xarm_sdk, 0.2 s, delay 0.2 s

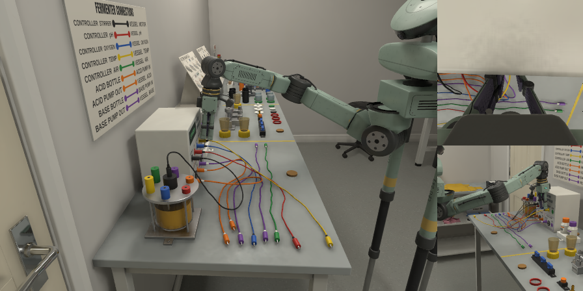R 833 -66 159, 13 0 -99, 3 -100 0, 24. Base. Camera 692 969 528, 9 -92 -37, -100 -8 -4
arm.set_servo_cartesian([833.5, -66.4, 159.5, -179.9, -7.7, 1.6])
arm.set_gripper_position(171)
base.move(0.0, 0.0, 0.0)

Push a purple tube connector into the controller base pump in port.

arm.set_servo_cartesian([753.6, -119.6, 160.1, -179.5, -6.2, -21.8])
